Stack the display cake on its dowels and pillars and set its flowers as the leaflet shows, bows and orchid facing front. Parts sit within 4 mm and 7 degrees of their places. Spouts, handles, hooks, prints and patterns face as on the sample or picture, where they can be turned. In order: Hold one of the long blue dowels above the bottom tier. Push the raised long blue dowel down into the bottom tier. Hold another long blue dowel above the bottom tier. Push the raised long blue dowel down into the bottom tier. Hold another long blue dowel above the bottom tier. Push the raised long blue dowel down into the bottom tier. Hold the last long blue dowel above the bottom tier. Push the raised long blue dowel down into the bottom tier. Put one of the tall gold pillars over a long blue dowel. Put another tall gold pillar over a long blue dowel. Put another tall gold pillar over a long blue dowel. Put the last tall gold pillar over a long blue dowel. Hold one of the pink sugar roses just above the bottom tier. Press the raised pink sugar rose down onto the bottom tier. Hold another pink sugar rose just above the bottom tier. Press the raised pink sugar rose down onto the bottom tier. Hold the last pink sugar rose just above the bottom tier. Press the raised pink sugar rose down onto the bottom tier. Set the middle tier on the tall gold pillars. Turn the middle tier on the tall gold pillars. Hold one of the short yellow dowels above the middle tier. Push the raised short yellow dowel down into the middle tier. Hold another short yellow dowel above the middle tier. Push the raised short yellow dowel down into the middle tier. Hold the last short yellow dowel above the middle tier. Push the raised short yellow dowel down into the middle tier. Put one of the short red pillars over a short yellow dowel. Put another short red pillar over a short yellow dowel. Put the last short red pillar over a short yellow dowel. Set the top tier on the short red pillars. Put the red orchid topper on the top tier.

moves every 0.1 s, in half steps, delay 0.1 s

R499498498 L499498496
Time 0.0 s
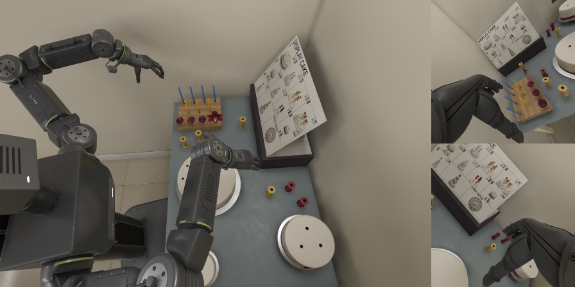C562 R508666315500600500597500523081t513490603i518589604m503590605r489590602l476588586e471610236 L421654408500600500403500477081t513510603i518411604m503410605r489410602l476412586e328615381

R498492499 L497492497
R498480499e501482502 L497480497e501482502
R497460497e500462500 L498460499e501462502
R499444496e500446500 L499444498e502446501
R499438496e498444501 L499436496e502444501
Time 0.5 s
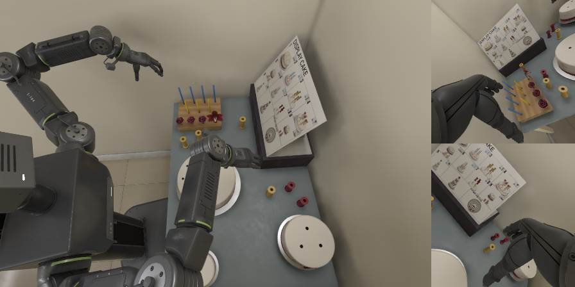C562 R508662316500600500597500523081t513490603i518589604m503590605r489590602l476588586e471607236 L421650408500600500403500477081t513510603i518411604m503410605r489410602l476412586e327613381

R499440496e499446502 L499438496e502448501
R498448499e501452502 L499446498e501450502
R498464499e503460503 L498464499e501456502
hold
hold
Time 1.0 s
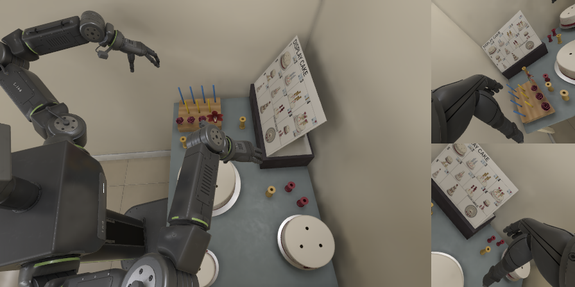C562 R508651316500600500597500523081t513490603i518589604m503590605r489590602l476588586e471596236 L421639408500600500403500477081t513510603i518411604m503410605r489410602l476412586e328601381

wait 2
R499496496
hold
R496498499502500501500
R486508508508502508500
R465524524524506525500
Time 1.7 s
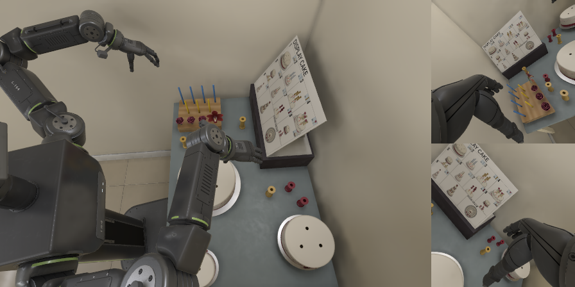C562 R508651316499600500597501523081t513490603i518589604m503590605r489590602l476588586e471595236 L421639408500600500403500477081t513510603i518411604m503410605r489410602l476412586e328600381

R438540545544514546500e516538491
R408546565564526571500e522554483
R386534582581540596500e525570478
R373506594592554619500e528588473
R376466599597568643500e525602472
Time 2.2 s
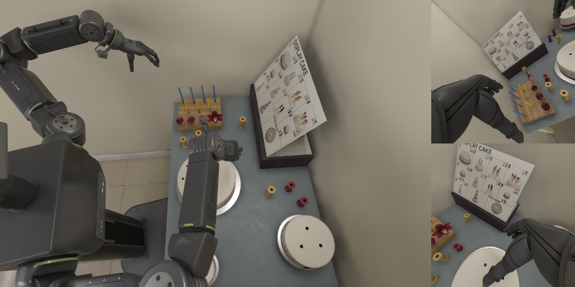C562 R490658330460582541592537514081t513490603i518589604m503590605r489590602l476588586e475603233 L421639408500600500403500477081t513510603i518411604m503410605r489410602l476412586e328600381

R400422595597580668500e521612471
R441388579593588690500e513616473
R494368554587590710500
R550368521581586727500
R600388486578578740500
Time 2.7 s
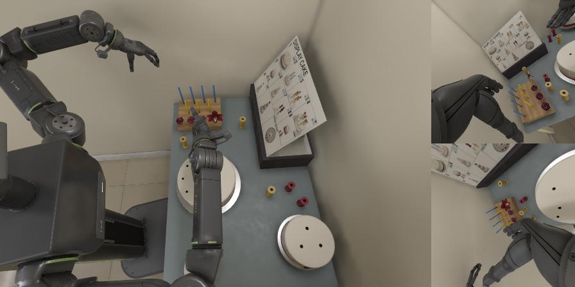C562 R476636349472470591500595531081t513490603i518589604m503590605r489590602l476588586e479625228 L421639408500600500403500477081t513510603i518411604m503410605r489410602l476412586e327600381

R636428453579568748500
R657478424582558747500e476622474
R660530403587552739500e470616473
R499496496500500500500
R500496494
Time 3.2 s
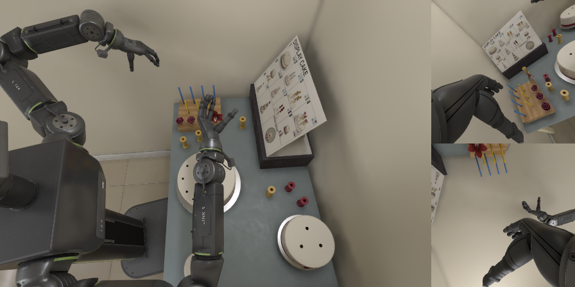C562 R496623345556457571434529570081t513490603i518589604m503590605r489590602l476588586e477643224 L421639408500600500403500477081t513510603i518411604m503410605r489410602l476412586e327600381

hold
hold
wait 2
L501498496
L509500495499504498500
L523506493499508498500
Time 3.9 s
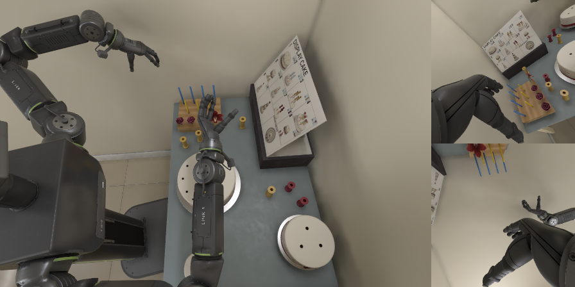C562 R496623345557458571434528570081t513490603i518589604m503590605r489590602l476588586e477642224 L421639408500600500403500477081t513510603i518411604m503410605r489410602l476412586e327600381

L542514492499516496500
L559522489498522494500
L579530486498528492500
L595540477495532489500
L611550466492536488500
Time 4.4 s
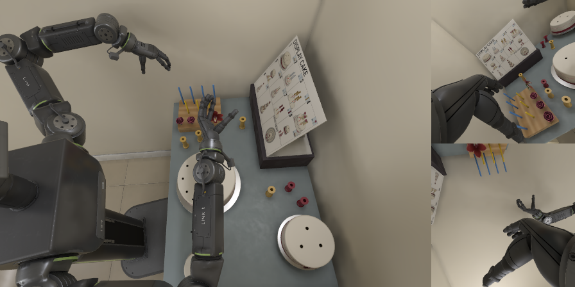C562 R496623345557458571434528570081t513490603i518589604m503590605r489590602l476588586e477642224 L431643407503600498401502489081t513510603i518411604m503410605r489410602l476412586e335603388

L626558454492540486500
L638568438491542484500
L646576419488544480500
L650584397486546479500
L649588375483546478500
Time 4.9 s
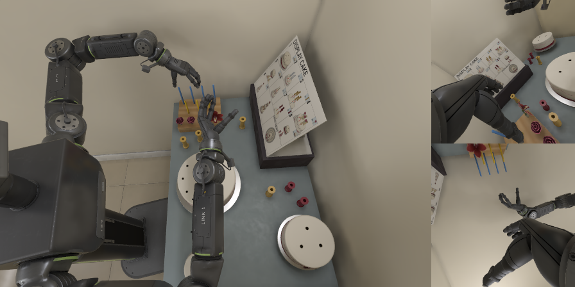C562 R496623345557458571434528570081t513490603i518589604m503590605r489590602l476588586e477642223 L462658396512599488403514521081t513510603i518411604m503410605r489410602l476412586e358619403

L647592352481544476500
L641592329478542475500
L629588310476540475500
L614582293476538475500
L598572281475534476500e630626409
